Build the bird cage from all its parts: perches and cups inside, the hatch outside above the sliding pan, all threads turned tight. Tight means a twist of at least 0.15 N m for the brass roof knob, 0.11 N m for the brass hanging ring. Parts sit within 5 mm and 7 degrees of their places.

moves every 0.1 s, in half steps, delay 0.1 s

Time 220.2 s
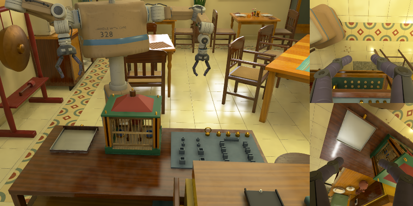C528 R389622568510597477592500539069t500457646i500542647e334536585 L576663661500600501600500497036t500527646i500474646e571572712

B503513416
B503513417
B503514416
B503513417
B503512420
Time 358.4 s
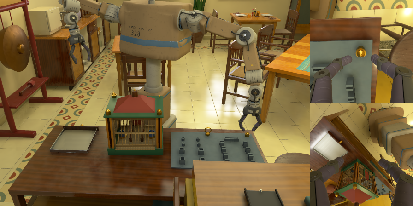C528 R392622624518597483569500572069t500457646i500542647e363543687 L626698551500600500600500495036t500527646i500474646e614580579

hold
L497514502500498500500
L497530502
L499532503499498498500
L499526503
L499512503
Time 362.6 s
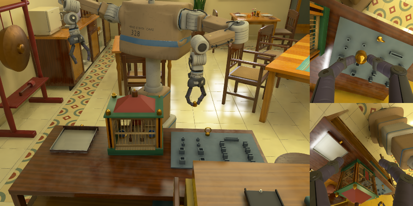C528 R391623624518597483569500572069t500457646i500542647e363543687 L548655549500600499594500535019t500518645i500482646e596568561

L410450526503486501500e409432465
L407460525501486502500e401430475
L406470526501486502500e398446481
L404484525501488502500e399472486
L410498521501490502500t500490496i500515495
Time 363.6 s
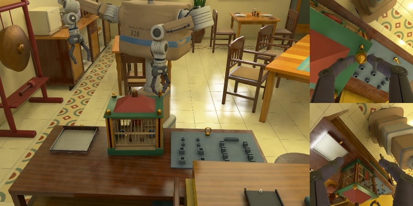C528 R391623624518597483569500572069t500457646i500542647e363543687 L506645559501600500585499553020t500518645i500482646e552551551

hold
hold
hold
hold
L506498501
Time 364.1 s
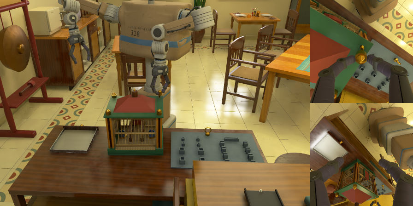C528 R391623624518597483569500572069t500457646i500542647e363543687 L506645559500600500585500553020t500518645i500482646e553552551

L507498500
hold
hold
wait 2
L502498506
L499500510
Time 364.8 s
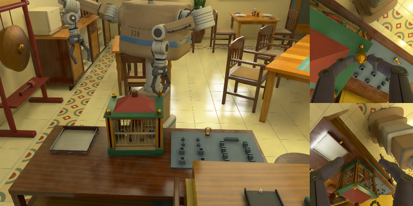C528 R391623624518597483569500572069t500457646i500542647e363543687 L506645559500600500585500553020t500518645i500482646e553552551

L497500511
L497502511
L499504510
L501506509
L500506504
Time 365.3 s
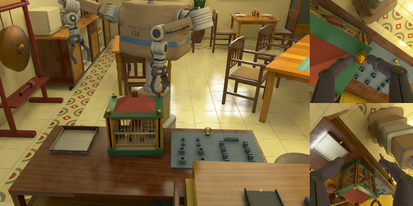C528 R391623624518597483569500572069t500457646i500542647e363543687 L505646562500600500585500553020t500518645i500482646e552552551

L504508502
L504508502
L504510502
L503510501
L503508501
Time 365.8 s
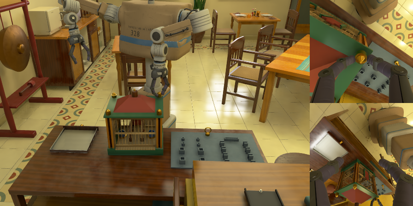C528 R391623624518597483569500572069t500457646i500542647e363543687 L505649562500600500585500552020t500518645i500481646e551554550

L503496501t500494498i500510496
L503496501t500493498i500511496
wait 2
Li500510497
hold
L503498501500502500500t500495499i500507498
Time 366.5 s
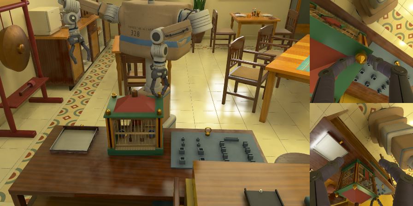C528 R391623624518597483569500572069t500457646i500542647e363543687 L505649562500600500585500553019t500518645i500482646e551555550

L503498501500518500500t500496499
L503498501500540500500
L501498502500570500500i500507498
L502498503500594500500
L502498503500606500500e492488503
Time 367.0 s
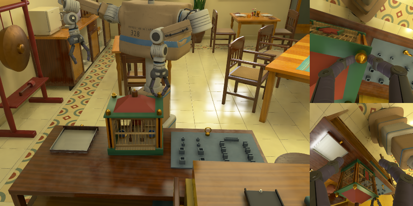C528 R391623624518597483569500572069t500457646i500542647e363543687 L505649562501600500599499517020t500518646i500482646e550554550

L502498503500610500500t500494498i500509497
L502498503500610500500t500493498i500511497
L502498503500610500500t500492497i500512496e497488502
L504498502502610499500t500492497i500514495
L504498502502606499500t500491496i500515494
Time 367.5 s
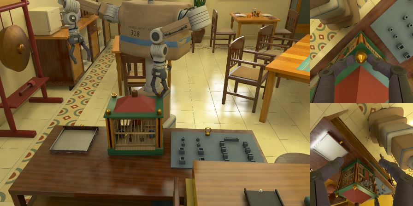C528 R391623624518597483569500572069t500457646i500542647e363543687 L504649562500600500566500425018t500517645i500482646e549551551

L505498504500610500500t500491497e495486503
L507498503500610500500
L508498502500608500500
L507498500500608500500
L507498500500608500500e493488504
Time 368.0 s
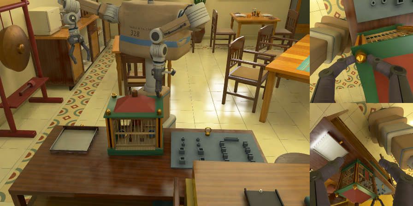C528 R391623624518597483569500572069t500457646i500542647e363543687 L504649563500600500471500404018t500517645i500482646e548549552

L507498500500608500500
L507498500500610500500
L508498497500608500500
L508498497500608500500e502504499
L506498498500608500500
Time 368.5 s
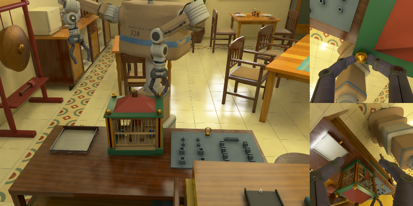C528 R391623624518597483569500572069t500457646i500542647e363543687 L505649563500600500404500473018t500517646i500483646e547546553

L506498498500610500500
L503498498500610500500e499504498
L503498498500606500500
L503498498498608501500
L504498500498610501500
